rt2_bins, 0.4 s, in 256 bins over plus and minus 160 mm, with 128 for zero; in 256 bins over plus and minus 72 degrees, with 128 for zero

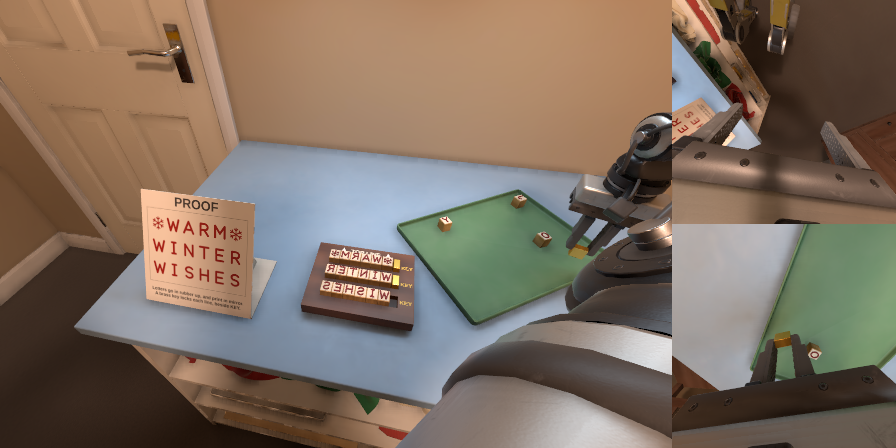R 130 -627 79, 0 0 -100, 94 35 0, 21. L 283 189 277, 0 0 -100, 0 100 0, 110. Base. Head -37 43. Camera 106 -51 475, 58 -44 -68, -61 -79 0

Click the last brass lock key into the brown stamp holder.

0 160 201 129 128 128 93 227 128 128 128 128 128 128 0 128 128 128 128 128
